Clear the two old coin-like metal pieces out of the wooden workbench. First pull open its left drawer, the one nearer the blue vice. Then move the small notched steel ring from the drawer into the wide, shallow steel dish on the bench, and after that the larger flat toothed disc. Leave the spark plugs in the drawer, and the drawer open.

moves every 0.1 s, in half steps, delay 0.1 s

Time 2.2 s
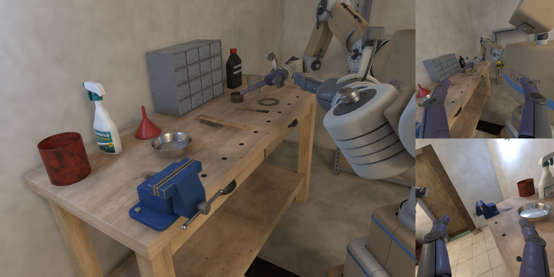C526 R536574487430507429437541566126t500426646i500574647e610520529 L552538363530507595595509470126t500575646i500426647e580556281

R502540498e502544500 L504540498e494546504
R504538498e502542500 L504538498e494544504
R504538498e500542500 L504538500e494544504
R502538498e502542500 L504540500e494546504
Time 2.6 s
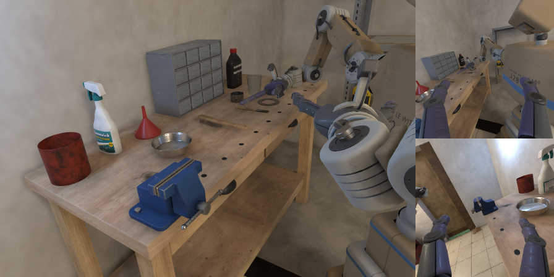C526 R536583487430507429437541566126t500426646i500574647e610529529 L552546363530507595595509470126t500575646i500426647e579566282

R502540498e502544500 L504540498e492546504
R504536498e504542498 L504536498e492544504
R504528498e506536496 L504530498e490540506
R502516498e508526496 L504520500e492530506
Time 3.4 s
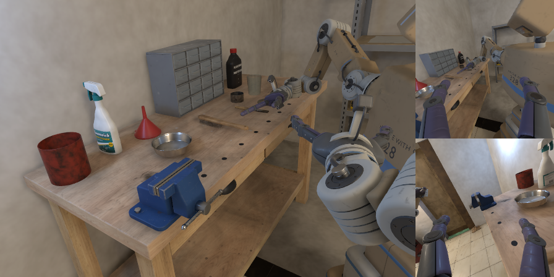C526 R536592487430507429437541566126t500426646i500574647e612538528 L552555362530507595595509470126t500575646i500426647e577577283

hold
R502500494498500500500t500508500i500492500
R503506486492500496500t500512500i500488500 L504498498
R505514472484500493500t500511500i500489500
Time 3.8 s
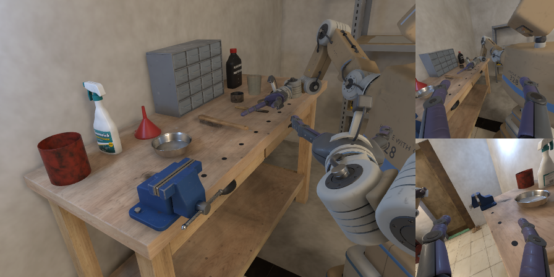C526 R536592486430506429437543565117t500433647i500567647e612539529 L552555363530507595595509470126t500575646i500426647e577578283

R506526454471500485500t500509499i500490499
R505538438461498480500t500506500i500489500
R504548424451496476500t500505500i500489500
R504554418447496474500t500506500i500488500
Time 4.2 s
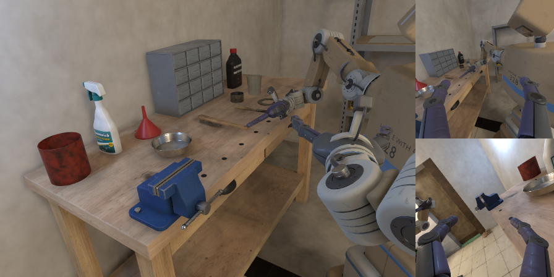C526 R536601472431494428445570546093t500443646i500552647e606552533 L552555362530507595595509470126t500575646i500426647e577578283

R502556418447496474500t500507500i500489498
R502556418447494474500t500508500i500489494
R500556420447494476500t500508500i500488488
R498560422447494474500t500508499i500488486
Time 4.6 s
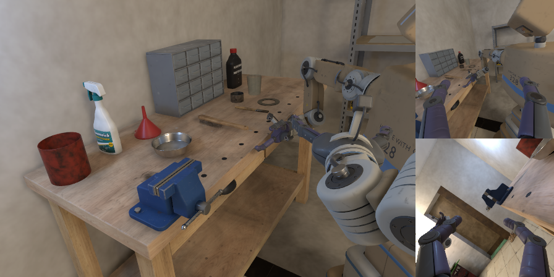C526 R536611457432481429457588518071t500451646i500539641e598578533 L552555362530507595595509470126t500575646i500426647e577578283

R495562426445494475500t500508495i500496493
R491558434447496476500t500508492i500497494
R489556442447496476500t500508489i500498497
R488554453447498474500t500510490i500499500e513610435
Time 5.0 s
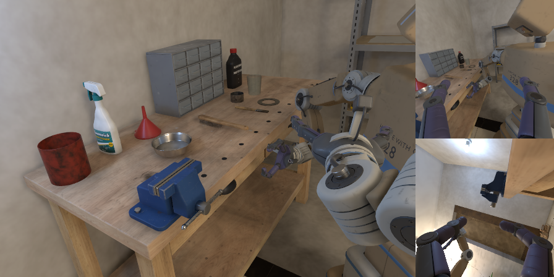C526 R534625443429466438476594476051t500463637i500531631e594606523 L552555362530507595595509470126t500575646i500426647e577578283

R486550465449498472500t500510498i500492498e537596436
R485548477447500472500t500499501i500499500e545584436
R483542489447498472500t500499497i500500499e543570440
R484536497447498472500t500499495
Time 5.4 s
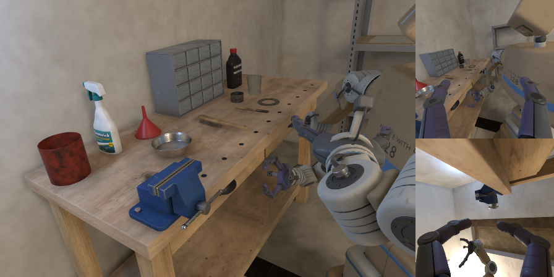C526 R531634439423460450492584446046t500467635i500529631e602624510 L552555362530507595595509470126t500575646i500426647e577578283

R484530503447498472500t500503497i500497498
R484526507447498472500t500507500i500488495
R486522511447496474500t500500501i500501500e530530457
R489520515443494477500t500499498e534526458
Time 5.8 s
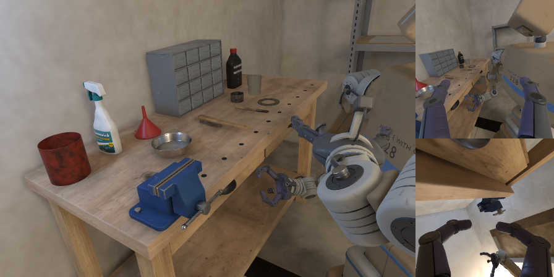C526 R527640440416459463508557418035t500472632i500523628e608632500 L552555362530507595595509470126t500575646i500426647e577577283

R491518516443494479500
R489516519443494479500
R491512518443494479500
R491510520441492481500
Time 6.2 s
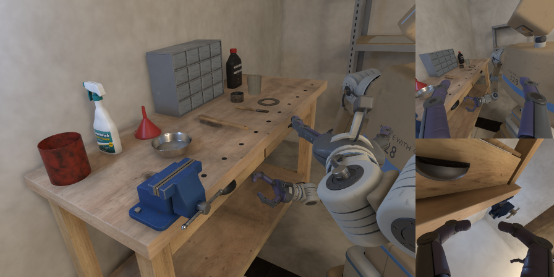C526 R525644444411460476518518403045t500469630i500530630e613636494 L552555362530507595595509470126t500575646i500426647e577577283

R493510520439492485500
R493510520437492485500
R493508520437492487500
R493506520439492489500
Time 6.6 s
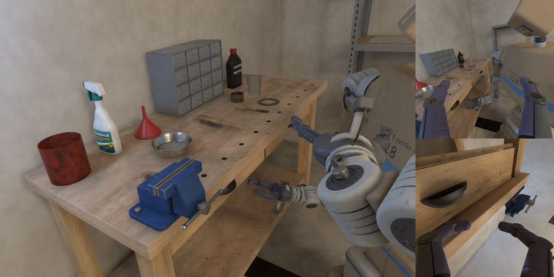C526 R523646449408463487524473407045t500469630i500530630e617638489 L552555362530507595595509470126t500575646i500426647e577577283

R495508520440492491500
R497506520438492491500
R495506520436492493500
R495504520436492495500
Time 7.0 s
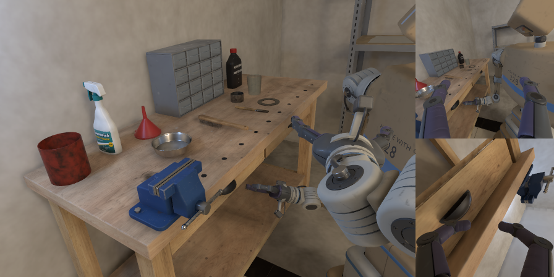C526 R521648453406466498525434429045t500469630i500530630e621639484 L552555362530507595595509470126t500575646i500426647e577577283

R497506520438492497500
R497504520438492497500e507504484
R497502518440494499500e505504484
R499502516442494501500
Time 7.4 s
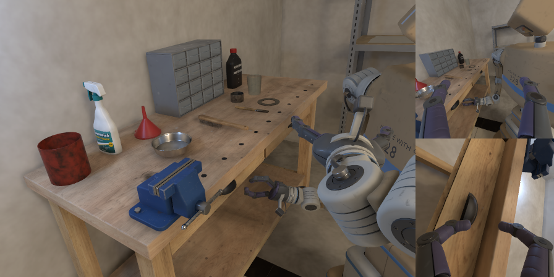C526 R520650458405470508526408470045t500469630i500530630e623640481 L552555362530507595595509470126t500575646i500426647e577577283

R501502512452496502500
R500502510462496502500
R498500508474498501500
R500498506484498501500
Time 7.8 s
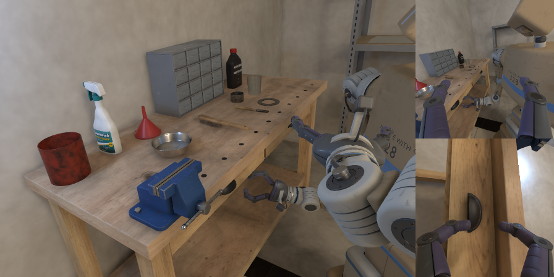C526 R519651460405472513527404494045t500469630i500530630e625640478 L552555362530507595595509470126t500575646i500426647e577577283

hold
R502498502
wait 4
R502496500
hold
R502496502
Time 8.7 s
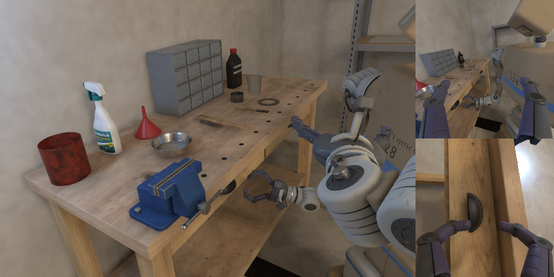C526 R519650460405473513527404496045t500469630i500530630e625640478 L552555362530507595595509470126t500575646i500426647e577577283

hold
hold
R490500502
R476500503
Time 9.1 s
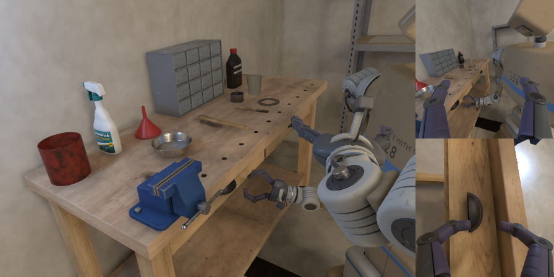C526 R519650460405472513527404496045t500469630i500530630e625640478 L552555362530507595595509470126t500575646i500426647e577577283

R460502506
R450504508498500500500
R452504508
R462502506
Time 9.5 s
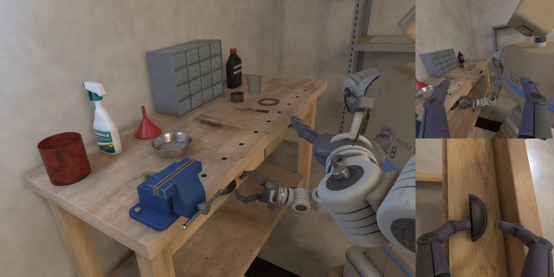C526 R509652462405472513528404496045t500469630i500530630e617642476 L552555362530507595595509470126t500575646i500426647e577577283

R476502503
R484500503
hold
hold
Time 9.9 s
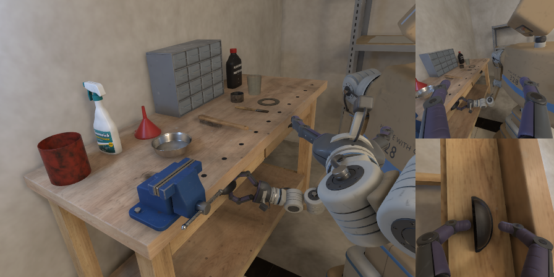C526 R505652462405472513527404497045t500469630i500530630e614642475 L552555362530507595595509470126t500575646i500426647e577578283

hold
Rt500507500i500495500
R502496500
R502494500
R502492500t500503500i500495500
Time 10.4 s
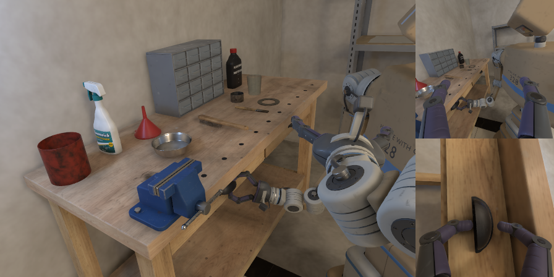C526 R505652462405472513527404497034t500475630i500526630e614642475 L552555362530507595595509470126t500575646i500426647e577578283

Rt500502500i500495500
R502494500t500497500i500495500
R502492500i500495500
Rt500500499i500498499
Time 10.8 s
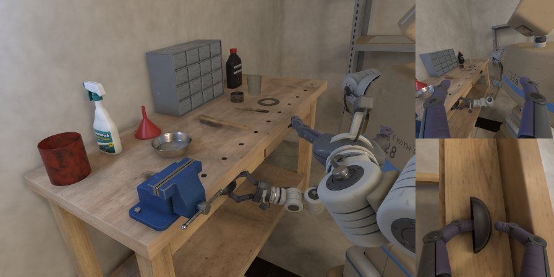C526 R505651462405473513527404497030t500475630i500522630e615642475 L552555362530507595595509470126t500575646i500426647e577578283

R502494500t500505498i500494497
Rt500509497i500490495
R506496498t500509497i500488494
R512498493500498500500t500506498
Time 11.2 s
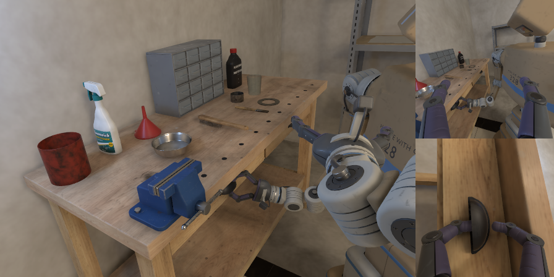C526 R505650462405472513527404497021t500480628i500517629e615642476 L552555362530507595595509470126t500575646i500426647e577578283

R519500487500496500500t500507498i500488495
R527500481500494498500t500508497
R539500472500492498500t500511494i500488495
R552500462498488496500t500513493i500487494
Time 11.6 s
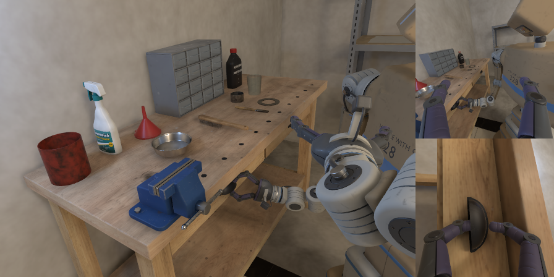C526 R507650461405472511527404496019t500479632i500514629e617641477 L551555363530507595595509470126t500575646i500426647e577578283

R564500453498486494500t500514492i500487493
R570500449498486494500i500486493 L506498498
R576500444498484494500
R579500442498480492500e543484524
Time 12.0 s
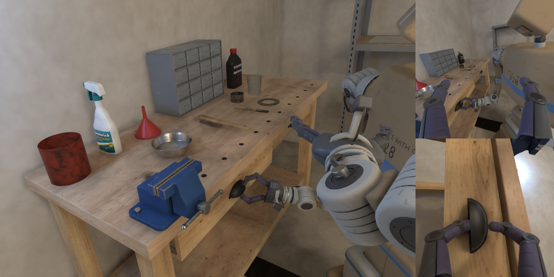C526 R518650453403474503526403498018t500479633i500514629e626639481 L552555362530507595595509470126t500575646i500426647e577578283

R585500438498480492500e543482526
R587502438498478492500
R589502436498478492500
R589502438500478490500
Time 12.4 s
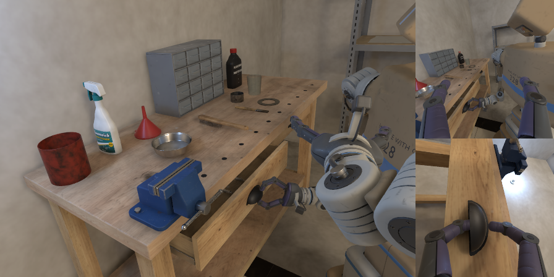C526 R534650442403478489522403502019t500478634i500514629e633636486 L552555363530507595595509470126t500575646i500426647e577578283

R589502436500476490500
R589502438498476490500
R589502438497476488500
R591502438499476488500
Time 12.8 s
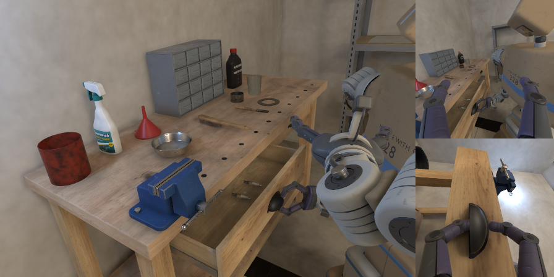C526 R548650432405481476519402503019t500478634i500514629e640632490 L551555363530507595595509470126t500575646i500426647e577578283

R591502438499474488500
R591502438499472488500
R589502440499474488500
R587502442499474488500
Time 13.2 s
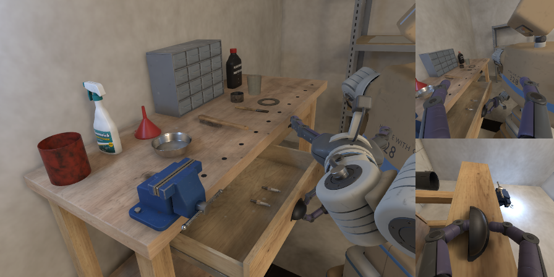C526 R563650421409486461514401504019t500478634i500513629e643628493 L552555363530507595595509470126t500575646i500426647e577578283

R584502446499476488500
R576502452502478490500
R564504459502480490500
R555504467500484492500
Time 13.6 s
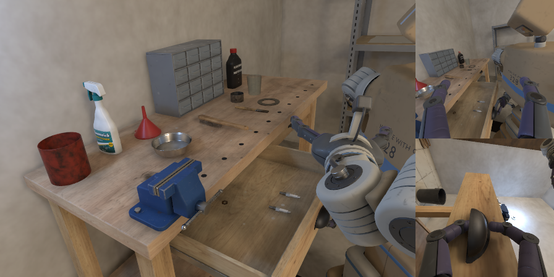C526 R576650411415490448509400503013t500483631i500513629e645626496 L552555362530507595595509470126t500575646i500426647e577578283

R541502476500488494500
R533502482500492494500t500507496i500487493
hold
R520502493
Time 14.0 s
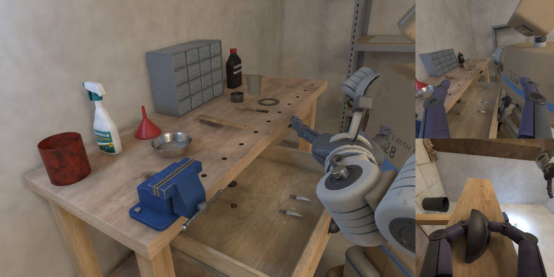C526 R581650408418493443507400503008t500487629i500512629e645626497 L552555362530507595595509470126t500575646i500426647e577578283

Rt500508496i500486493
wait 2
R514504495t500504498i500493497
R510506496t500500499i500500499
R508506498t500497499i500502499
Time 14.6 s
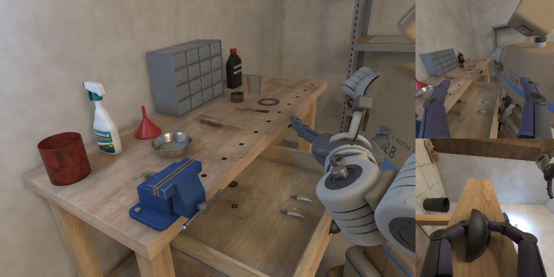C526 R581650408418493443506400503008t500488630i500512630e645626497 L552555363530507595595509470126t500575646i500426647e577578283

R506508498t500494500i500503499
R504508500t500487500i500511499
R502506500t500479500i500517499
R498504502t500479500i500518499
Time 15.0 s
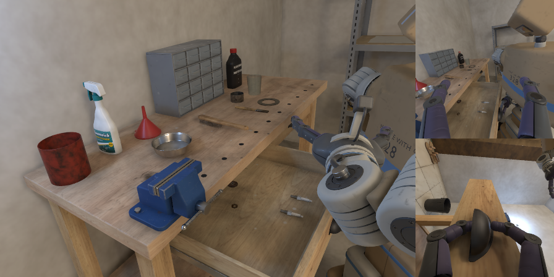C526 R581652408419494442505400503031t500476630i500523630e645626497 L552555362530507595595509470126t500575646i500426647e577577283

R496502502t500487501i500510500
R496502502t500499501i500502501
R498500502t500505501i500498501
R504500506t500506500i500497501
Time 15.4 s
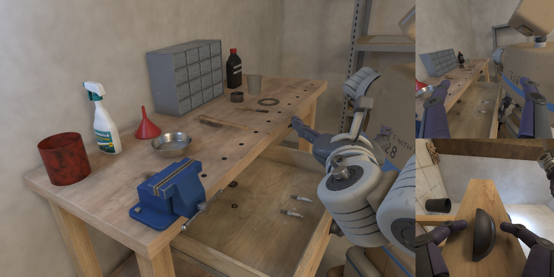C526 R581653408418494442505400504052t500464631i500533630e644626497 L552555362530507595595509470126t500575646i500426647e577577283

R513498511t500503499
R523498523
R536498534
R544498540
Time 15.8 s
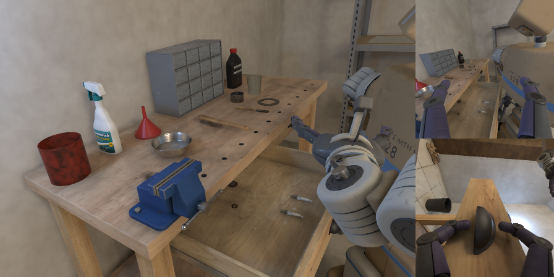C526 R585653413419494442505400503045t500469630i500530631e646623500 L552555362530507595595509470126t500575646i500426647e577577283

R542498538
R533498530e505484518
R523498521
R515498511
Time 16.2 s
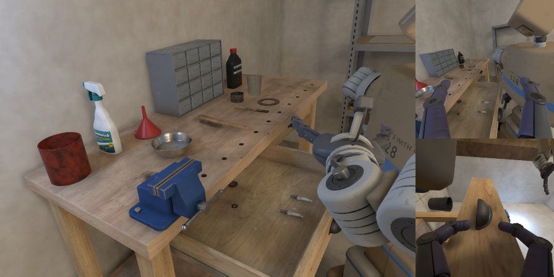C526 R591653419419494442505400503045t500469630i500530631e648619504 L552555362530507595595509470126t500575646i500426647e577577283

hold
hold
hold
R500496500 L504494500
R500488500e506484500 L504484500e500486500
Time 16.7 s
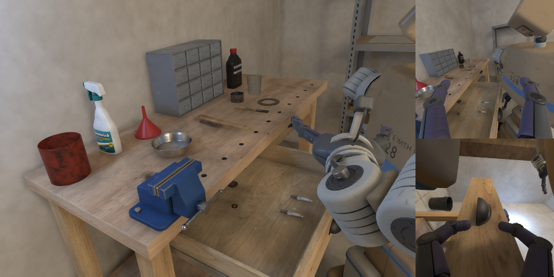C526 R592653420418494442505400504045t500469630i500530631e648619504 L552555362530507595595509470126t500575646i500426647e577577283

R502474502e510468498 L504472500e502470500
R502460502e512456497 L504460502e504456502
R502452500e510450500 L504452502e502448502
R500442500e510446504 L502442502e502440502
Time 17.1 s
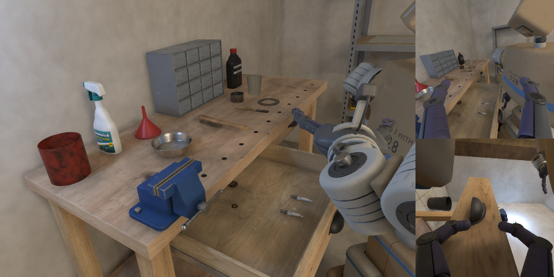C526 R592647420418494442505400504045t500469630i500530631e650610504 L552549362530507595595509470126t500575646i500426647e577569283

R502444500e510448504 L502444500e502442502
R502452500e508454502 L502450500e502448502
R502456500e506458500 L502456500e502454502
R500456500e506458500 L502456502e502454500
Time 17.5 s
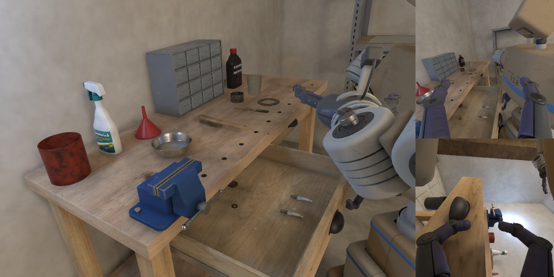C526 R592636420419494442505400503045t500469630i500530631e652600504 L552538362530507595595509470126t500575646i500426647e577558284

R502458500e504458498 L502458502e502456500
R502458500e504456498 L504458500e502454500
R502452500e506452500 L504454500e502452502
R502450500e506452500 L502450500e502450502
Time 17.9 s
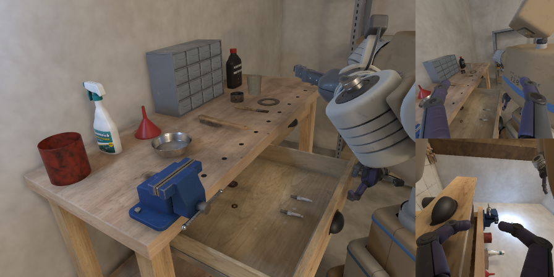C526 R592627420419494442505400504045t500469630i500530631e653591504 L552530362530507595595509470126t500575646i500426647e578549284

R502456502e506456500 L502454502e502452500
R502456502e506456498 L502456502e502454500
R502456500e506456498 L502458500e502456500
R502458500e506456498 L502458500e502456502
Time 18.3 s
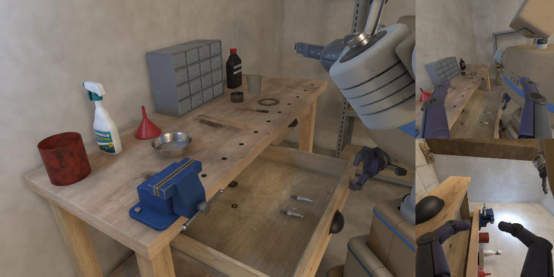C526 R592618420418494442505400504045t500469630i500530631e654582504 L552521362530507595595509470126t500575646i500426647e578540284

R502458500e506456498 L502456500e502454500
R502460500e506456498 L504460502e502458500
R502464500e508458494 L504466502e502462500
R502478502e508468492 L502478500e502474500
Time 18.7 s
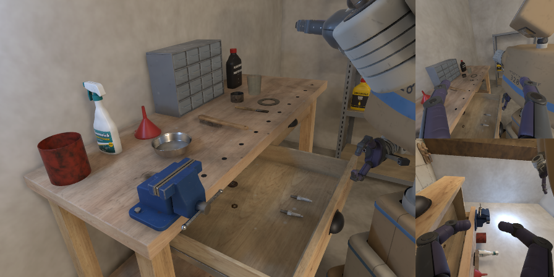C526 R592609420418494442505400504045t500469630i500530631e656573503 L552512362530507595595509470126t500575646i500426647e579531284

R502490500e506484494
Re502496500 L502496500
hold
hold
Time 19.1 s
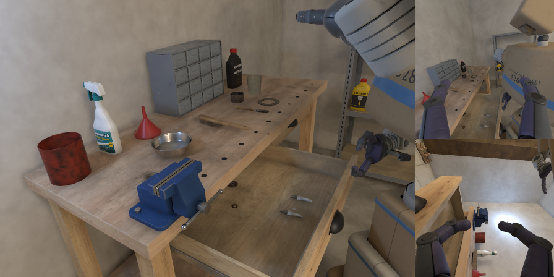C526 R592608420418494442505400504045t500469630i500530631e657571502 L552511362530507595595509470126t500575646i500426647e579530284

hold
R494500506500500496500t500505500i500495500
R483502515500502492500t500509500
R467506526499506482500t500507500i500495500
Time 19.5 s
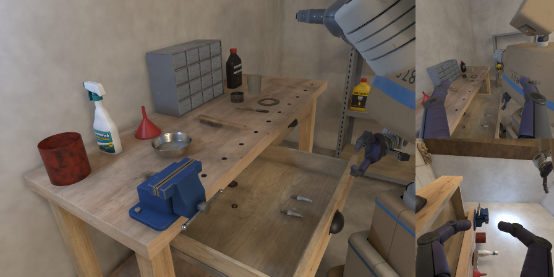C526 R590609421418496443502400504038t500473630i500527631e656571503 L552511362530507595595509470126t500575646i500426647e579530284

R451512532499508474500t500504500i500495500
R442518537499510468500t500498500i500498499
R434522539498512466500t500501499i500494498
R434528537498514464500t500499499i500497499
